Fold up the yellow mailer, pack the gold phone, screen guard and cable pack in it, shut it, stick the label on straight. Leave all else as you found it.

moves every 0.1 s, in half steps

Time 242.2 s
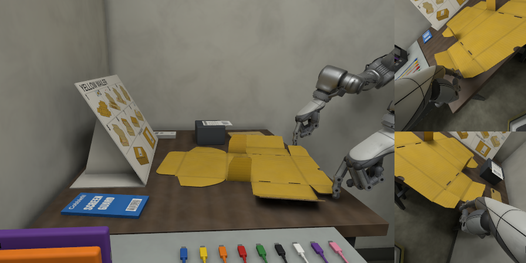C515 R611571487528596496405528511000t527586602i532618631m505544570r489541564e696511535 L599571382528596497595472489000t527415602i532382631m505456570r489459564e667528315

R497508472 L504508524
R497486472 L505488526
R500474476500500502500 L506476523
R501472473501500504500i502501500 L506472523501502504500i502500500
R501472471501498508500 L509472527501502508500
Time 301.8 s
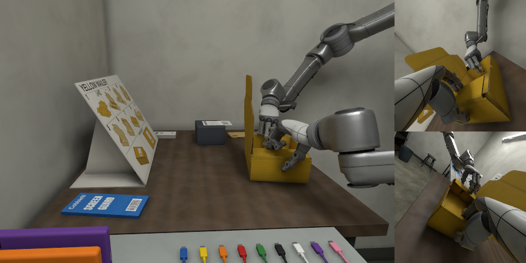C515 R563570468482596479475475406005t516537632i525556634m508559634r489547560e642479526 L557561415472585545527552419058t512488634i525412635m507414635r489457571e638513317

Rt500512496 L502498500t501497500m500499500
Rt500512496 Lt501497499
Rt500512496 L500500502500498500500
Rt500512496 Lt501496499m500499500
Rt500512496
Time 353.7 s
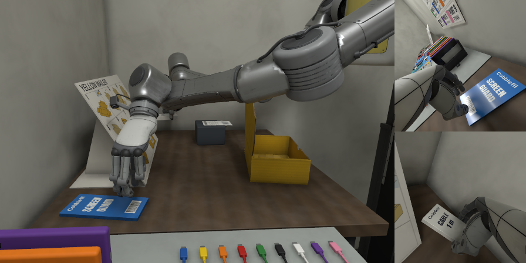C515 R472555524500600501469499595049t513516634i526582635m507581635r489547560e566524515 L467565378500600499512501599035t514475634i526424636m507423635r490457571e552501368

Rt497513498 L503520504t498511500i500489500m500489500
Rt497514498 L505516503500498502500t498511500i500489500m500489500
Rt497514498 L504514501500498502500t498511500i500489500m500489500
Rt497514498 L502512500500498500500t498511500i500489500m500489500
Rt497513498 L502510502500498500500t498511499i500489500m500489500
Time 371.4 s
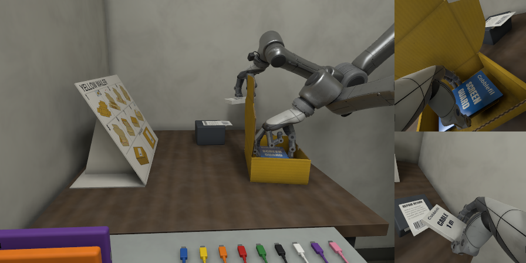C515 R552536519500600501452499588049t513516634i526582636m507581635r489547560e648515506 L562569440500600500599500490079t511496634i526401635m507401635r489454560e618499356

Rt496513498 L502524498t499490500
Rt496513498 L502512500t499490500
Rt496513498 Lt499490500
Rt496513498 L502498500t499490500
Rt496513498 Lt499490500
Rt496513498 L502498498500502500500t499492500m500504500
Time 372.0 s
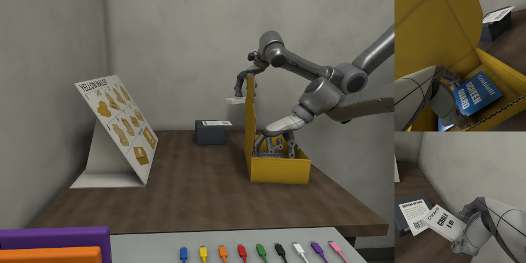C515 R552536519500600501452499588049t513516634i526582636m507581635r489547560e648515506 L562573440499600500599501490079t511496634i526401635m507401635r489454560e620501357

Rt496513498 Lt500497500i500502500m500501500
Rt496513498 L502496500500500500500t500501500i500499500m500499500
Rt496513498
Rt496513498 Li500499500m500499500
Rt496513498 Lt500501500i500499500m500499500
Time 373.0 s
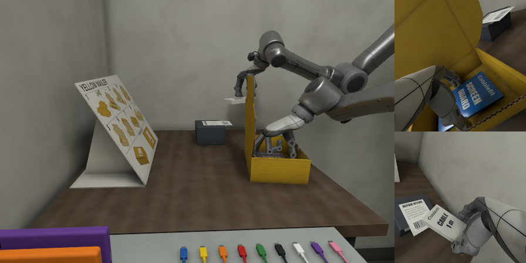C515 R552536519500600501452499588049t513516634i526582636m507581635r489547560e648515506 L562572440499600500599501489092t510503634i526395635m507395635r489456566e620501356

Rt496513498i499493498 L504476499r500501505
Rt496513498 L506450497r500500504
Rt496513498i499493499 L506424497e477466484
R506498497t496514498i499494499 L507408495e472456481
R519500482500492500500t496514498 L510408478e480458467
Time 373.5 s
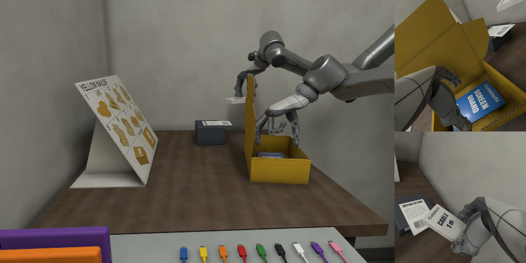C515 R552536519500600501451499587049t513516634i526581635m507581635r489547560e648515506 L563555439499600501599501489091t510503634i525395635m507395635r489457571e616495352

R538506463500484500500t496514498 L514424455e491466449
R557510443500474500500t496514498 L517452428e503474430
R566512427500468500500t496514498e560538505 L517480405e517480414
R566516415500464500500t496513498e556530518 L517494393e528482407
R557518410500462498500t496513498e549524511 L517498393e534480408
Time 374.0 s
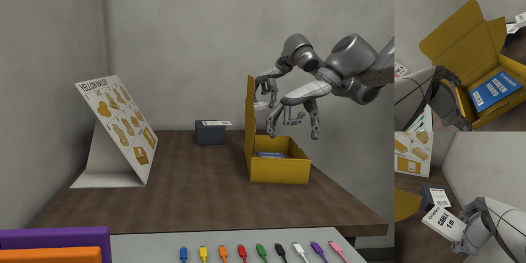C515 R567540501499600501429498570049t513516634i526581635m507581635r489547560e662524507 L567546417499600501599501489091t510503634i525395635m507395635r489457571e619488332

R541518405500462498500t496514498e533520494 L517498395e538476410
R524518400498462498500t496514498e519514482 L518498397500500498500e541472413
R509518397498462498500t496514498e501502492 L516498399e542470419
R499516394498462500500t496513498e482490503 L516496408e542468429
R489518394498462500500t496513498e475488495 L513496426
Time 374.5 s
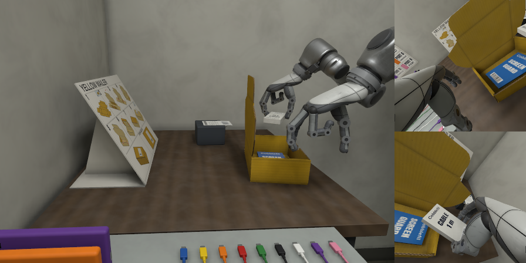C515 R571545473499600501409498541049t513516634i526581635m507581635r489547560e666527506 L571546390499600500599501489091t510503634i525395635m507395635r489457571e631480308

R483516397498464498500t496514498e464484490 L511498447
R480514400498466498500t496514498e455476496 L507498470
R481514406498468500500t496514498e457478490
R482512426498474500500t496513498e462478493
R488508445498480500500t496513498e464476503
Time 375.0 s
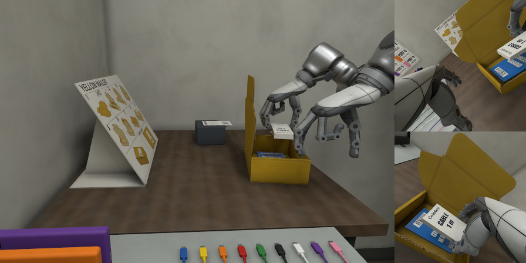C515 R567549448500600501401500514049t513516634i526581635m507581635r489547560e656522503 L572546385500600500599500489091t510503634i525395635m507395635r489457571e635477302

R495502470t496514498e477482506
R499498492498496500500t496514498
Rt496514498
Rt496513498
R500498502498500500500t496513498
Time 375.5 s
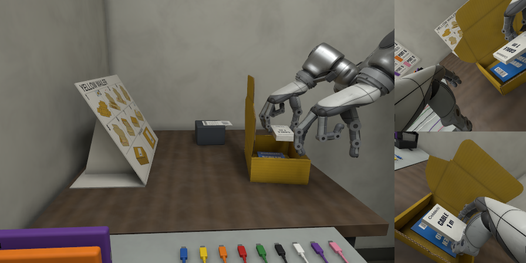C515 R566549446500600500401500511049t513516634i526581635m507581635r489547560e653519504 L572546385500600500599500489091t510503634i525395635m507395635r489457571e635477302

Rt496514498
R502498502t496514498
Rt496514498 L501498504
Rt495513498
Rt495513498
Rt495514498
Rt495514498
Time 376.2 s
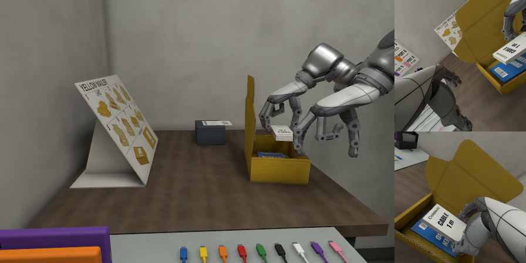C515 R566549446500600500401500511049t513516634i526581635m507581635r489547560e653519504 L572546385500600500599500489091t510503634i525395635m507395635r489457571e635477303

R498508502t495514498
R487528505t495513498
R483548505t495513498
R485564505t495514498
R492566501t495514498
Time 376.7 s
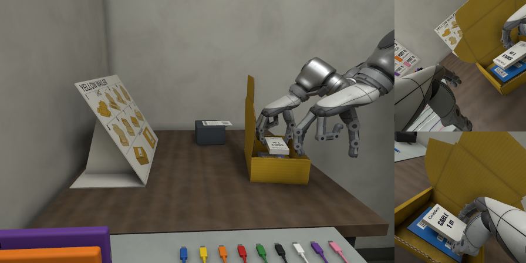C515 R562561446500600500401500511049t513516634i526581635m507581635r489547560e654520503 L572546385500600500599500489091t510503634i525395635m507395635r489457571e635477303

R498554500t495514498
R502538502t495513498
R503526504t495513498
R502516502t495514498
Rt495514498
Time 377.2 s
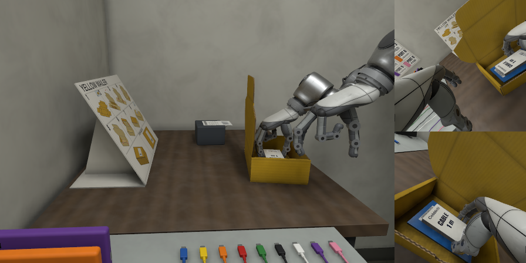C515 R562570446500600500401500511049t513516634i526581635m507581635r489547560e656522501 L572546385500600500599500489091t510503634i525395635m507395635r489457571e635477303

R502500502t495514498
Rt495513498
Rt495513498
Rt495514498
Rt496511499i500495500m500495499 Lt500498500i500502500m500502500
Rt498504500i500498500m500498500 L492494501511492502500t501494500i500506500m500505500
R502496502t500499500i500501500m500501500 L482488501523484506500t501491500i500509500m500508500
R504476501e489492508 L480486500528482507500t502490500i500510500m500510500
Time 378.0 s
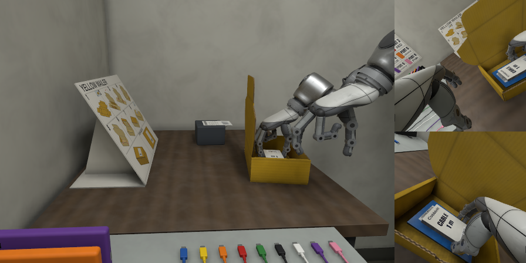C515 R562570446500600500401500511051t513515634i526582635m507582636r489547560e656522501 L570545385498600509600503495080t511497634i525401635m507400635r489457571e637479302

R506450501i500501500m500501500 L480486502530480507500t502490500i500510500m500511500
R506424501t500499500i500501500m500501500 L480488502530480507500t502489500i500510500m500511500
R507408505498502500500t500498500i500503500m500503500 L478488502528480509500t502489500i500511500m500511500
R510414519491506504500t499495500i500506500m500507500r500499503 L478488504530480509500t502489500i500511500m500511500
R512432534483512509500t500497500m500506500r500499505 L478488504530482509500t501491500i500511500m500511500
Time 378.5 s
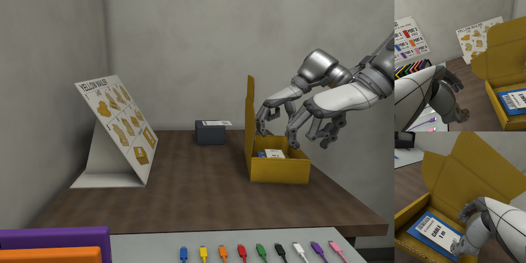C515 R563551448498600497401498513058t512512634i526586635m507586636r489547561e654520505 L563542387488593534599508515047t513481634i525418635m507417635r489457571e644486300

R511456549478516512500t500499500r500499506e531512537 L480488504528480509500t501491500i500505500m500505500e523534506
R510474553474518513500t500501500r500499506e541516537 L481488506528480509500t500498500i500505500m500505500
R509484557472520513500r500499505e549518532 L478490504530480509500t500498500
R506488556472520513500t500501500r500498504 L478490504530480507500t500502500i501500500m499500500
R506488554472520513500 L480490502530480507500t500496500i500502500m500502500r500500499
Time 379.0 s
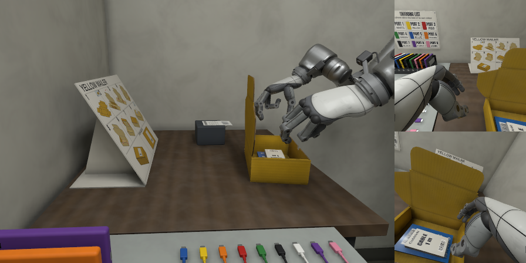C515 R565543460484595475405492531062t512511634i526589635m507590635r489544570e667525514 L556538388473579555593507535033t514475634i525425635m507425635r489457571e651496302

R504488554472520513500 L480490504530480509500t500499500i500501500m500501500r500500501
R502488557474520513500r500500501 L478490504528480509500i500501500m500501500r499500500
R502488555474520515500 L477492506528480509500t500495499i500503499m500503499r500500499
R500488555474520515500 L465492510526486507500t500501500i500499500m500499500r500500499e505540540
R500488553472520515500 L452494515521492506500t500497500i500502500m500502500
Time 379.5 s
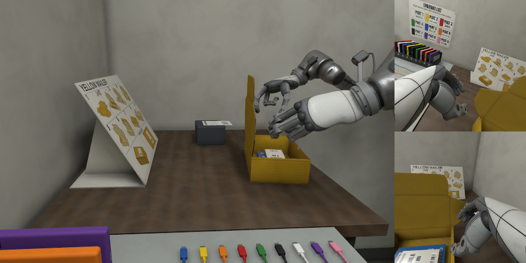C515 R564540474466583456414491550062t512512634i526589635m507590635r489544571e680530517 L548536390458561568586502551027t515471633i525428635m507427635r489457570e657508311

R495488552472520515500e536512497 L446494516513500504500t500501501i500499501m500499501r500500501
R495490552472520513500e531510492 L454496515504504501500
R493490552472520513500e528512485 L473496509500504502500i500499500
R491488550474520515500e521512480 Lt500501500
R477490543476516513500e499504486
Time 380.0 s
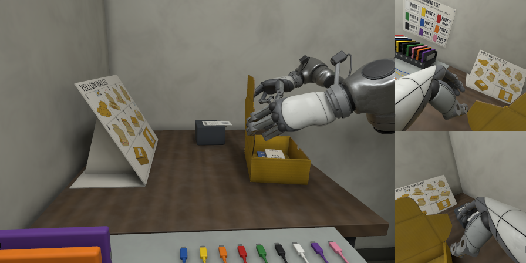C515 R561537486450567445424496565062t512512634i526589635m507590635r489544571e689533515 L538535393458556572587500550029t515472634i526427636m507427636r489457571e651509315

R459492534479508510500e477496494 L504496499500500500500
R451494519487502506500e460488503
R452496507496496503500
R472498501
hold
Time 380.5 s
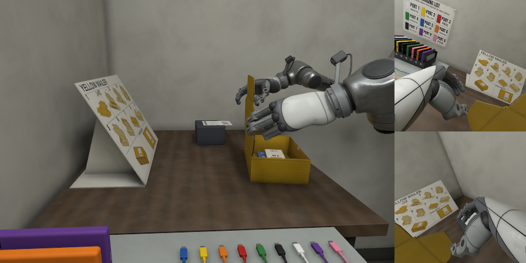C515 R549535492445556439426500567062t512512634i526589635m507590635r489544571e681530516 L538535393459556572587500550030t515473634i526427635m507427636r489457571e651509315

R504496499
hold
hold
hold
R500500500 L500498502
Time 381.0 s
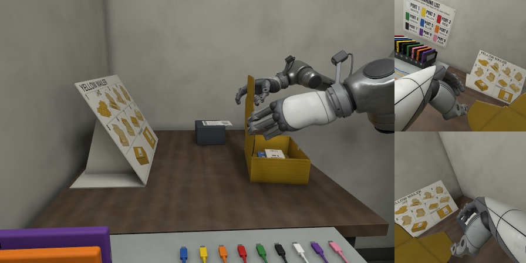C515 R549535492444556439426500567062t512512634i526589635m507590635r489544571e681530516 L538535392459556572587500550030t515473634i526427635m507427636r489457571e651509315

hold
R502498500
hold
R502498500
hold
R498500490500496500500t501503500i500497500m500497500 L502500510500502500500t500499500m500501500
R493506471500492500500t501507500i500493500m500493500 L500506531500508500500t500494499i500502500m500503499r500500499
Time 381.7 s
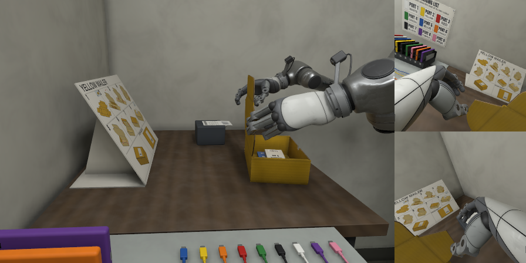C515 R548535490446556438425500566059t512513634i526588635m507588636r489544571e681530516 L538535394460556573587500549029t515472634i526427635m507427636r489457571e651509316

R490508455500492500500t502510500i500490500m500490500 L501508549500510500500t500499500i500501500m500501500r501500500
R493504448t502511500i500489500m500489500 L504504556t500498500i500501500m500501500r501500500
R495498450500498500500t502510500i500489500m500489500 L507500552t500501500r500500501e483510532
R498496458t501509500i500495500m500494500 L508498541r499500500
R499498474t500502500i500496500m500495500 L507496527
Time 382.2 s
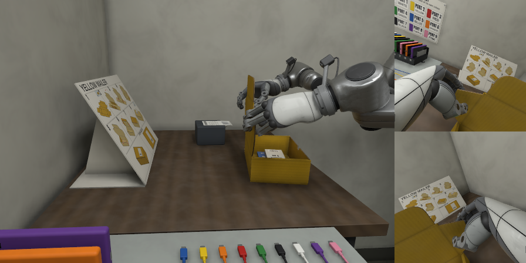C515 R546536477448556436423500563030t515528634i526573635m507574636r489544571e677531508 L539537407462556574589500546026t515470634i526428635m507429635r489457571e647511323

R500498490t500502500
R502498498i500498500m500498500
Rt500506499i499496499m500496499r500500498
Rt500501500i499500500m499500500r500499500
Ri500501500m500501500
Rr500500501
R504498501
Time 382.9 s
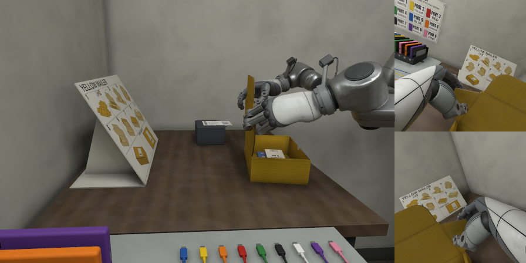C515 R546536477448556436423500563026t515529634i525572635m507572635r489543571e677531507 L539536408462556574589500546026t515470634i526428635m507429635r489457571e647512324

R505496503
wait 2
R502498500
Rt500501500i500499500m500498500 Li500501500m500501500
Rt501505500i500496500m500495500 Lt501496500i500505500m500505500
Ri500495500m500495500
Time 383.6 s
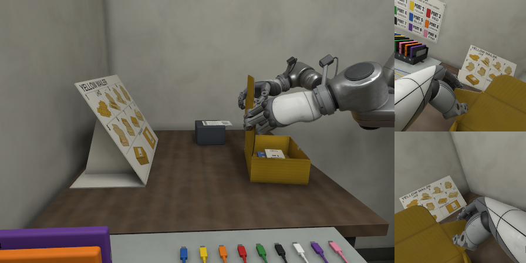C515 R547536477448556436423500563022t515532634i526570635m507569636r489543571e677531507 L539536408462556574589500546021t515468634i526430635m507431635r489457571e647512324

Ri500495500m500495500 Li500505500m500505500
Rt501503500i500495500m500494500 Lt500497501i500505500m500505500
Rt500503500i500495500m500494499 Li500505500m500505500
Rt501503500i500495500m500499499 Lt501497500i500505500m500505500
Rt501503500i500495500 Lt501494500i500505500m500505500
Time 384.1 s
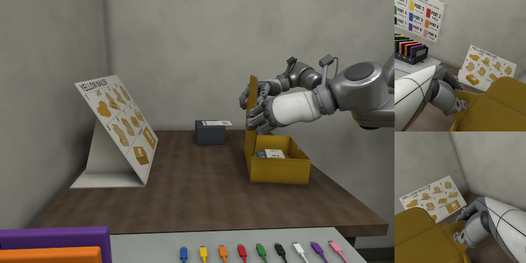C515 R547536477448556436423500563011t516536634i526563635m507563635r489543571e677531507 L539536408462556574589500546011t516465635i526437636m507438636r489457571e647512324

Rt501503500i500495500 Li500505500m500505500
Rt501503500i500495500 Lt500498500i500506500m500501500
Rt501503501i500495500 Lt500497499i500501500m500503499
Rt500503501 Lt501492497i499502498m500505497r500500499
Rt500501500i499498499 Lt501487496i499504498m499508496r500500497
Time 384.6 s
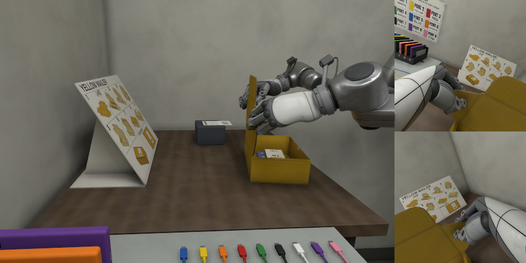C515 R547536477448556436423500563005t517539635i526557636m507565635r489543571e677531507 L539536408462556574589500545003t517461634i525444635m507440636r489457571e647512324

Rt501506497i498496498m499497499r500500499 Lt501485495i499505498m499509496
Rt501512495i498494497m499495498r500500497 Lt501486496r500500497
Rt501514495i498493498m499494498 Lt501486496r500500497
Rt501512496i499494498r500500497 Lt501486496m499509496r500500497
Rt501512496i499493498r500500497 L500496502t501487495r500499497e479476486
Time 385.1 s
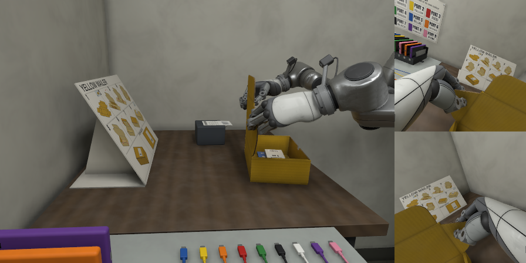C515 R547536477448556436423500563001t517542634i525555635m506561634r489543568e677531507 L539536408462556574589500545000t517459634i525445634m507441636r489457566e647512324

Rt501513496r500500497 Lt501487495r500499497e460450471
Rt501513496r500500497 Lt501487495i499504498r500499497e455440468
Rt500513496i498493497r500501497 Lt501487495r500499497e454436472
Rt500513496r500501497 Lt501487496e453432476
Rt500513495r500501497 Lt501487496m500508496r500499498e452430482
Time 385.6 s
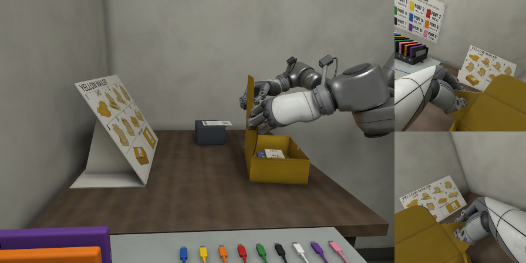C515 R547536477448556436423500563000t517542634i526555635m506561634r489544563e677531507 L539536408462555574589500546000t517459634i525445634m506441636r489455561e636497316

R504498499500502502500t500513495 L504498501t500487496r500499499e455436490
R509498496500514502500t500512495r500501498e506506479 L513498502500488498500t500487496r500499499e474468503
R519498492500526500500t500512495m500496498e515512459 L521496504500474498500t500487496e491504516
R524498489500532500500t500512495r500502499e516514444 L526496507500470500500t500487496e499524527
R524500485498532500500t500512496e514512443 L527498511500468500500t500487496e498534535
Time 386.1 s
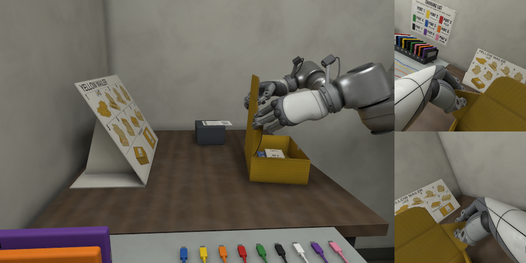C515 R550536476437556447436500577000t517542633i526555635m506562634r489546560e681534500 L542536408449555566579500561001t517459634i525445634m507440636r489454560e631491317

R521500480498532500500t500512496m500495498e508508446 L527500515500468500500t500488495m499510495e498538543
R518500476500534500500t500511496m500494498e503506449 L524500522500468498500t500488496e495542552
R515500473500534502500t499510497i497492497e495502452 L524498528500466498500t500489496e495544562
R513498471500532502500t499509497i497490496e488498459 L522498531500468500500t499491497i498506498m498511495e494542568
R509498470500528500500t499508498e480494469 L518498531500472500500t499492497e494536568
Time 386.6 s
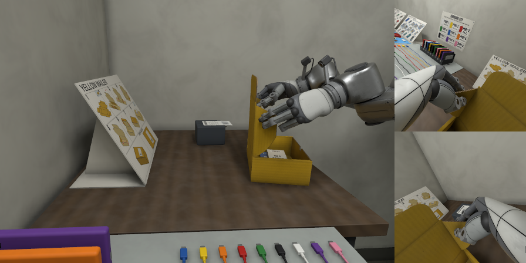C515 R553536472424556466459500591000t518545633i526558636m507562634r489547560e683535488 L546536411433556550560500580000t517457633i525442635m507442635r489454560e631501329

R504498469500524500500t499508498e474492478 L514498530500474500500t499491497i498508497m499507497e494530566
R501498471500520500500t499508497i497488496e472492481 L510500531500478500500t499490497i499508497m500505498
R499498474500516500500t498508497i497489496m500497498e474490480 L508498531500482500500t499489496i499508497m500504498
R498498476498510500500t498508497m500498499e476492490 L505498528t499490496m500504498e500518543
R500498480t499509497m500499500e481494506 L506500523t499490497e509520527
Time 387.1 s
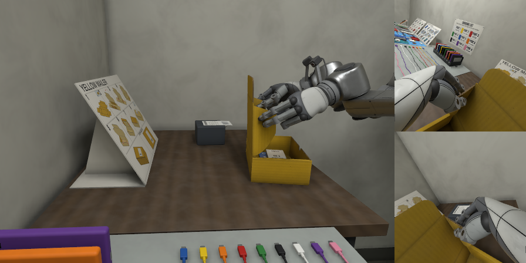C515 R553536467419556481478500597001t518544633i527563638m507559633r489547560e677533484 L547536416425555536543500590001t517457633i526439636m507442635r489454560e630507342

R512504486500498500500t499509497m500501501e492498522 L519506515t499492497m500506497e523528516
R526512487t498508497e504502534 L532512510t499492497e536536510
R533518490t498508497e509502539 L538518507t498492497e544540508
R535524490t498507497i495482494m500499499e511502539 L540524505t498492497i497513495e548542507
R533530490t499507497m500497498e517504525 L538530505t499492497e550542509
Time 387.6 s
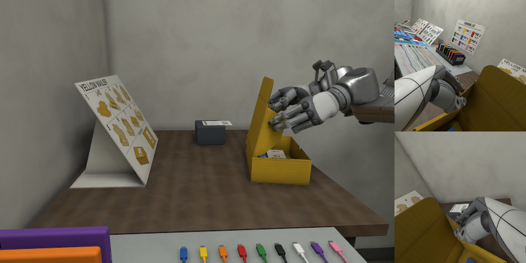C515 R561539466419555481478500597002t518544633i528564638m507560634r489547560e679534492 L555540415424555536543501590002t517457633i526437636m507441636r489454560e639516344

R531534492t499507497e525508512 L535534504t499493497e553540511
R529536493t499508497e525508505 L531536504t499493497e553538511
R525536493t499508497m500499500 L527538503t499492497e551534513
R519536494t499508497 L523536502t499492498i497513496m499505498e549530513
R514532497t499508497 L516530501t499491498m499504499e545526514
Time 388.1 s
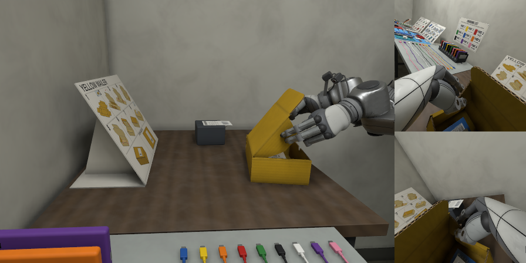C515 R568547465419555481477500597001t517543633i527562637m507558633r489547560e687536494 L562548414425555536543500590001t517458634i525438636m507444635r489454560e653525346

R508522501t499509497 L508522501500502498500t499491498m500503499e535520512
R504510501t499508497 L506512499t499490497m500502499e522514510
Rt499509497i496485494 Lt499490496e513508506
Rt499509497m500499499 Lt499490496i498514494
Rt499509497 Lt498491497i498513495
Rt499509497 Lt498491497i498512495
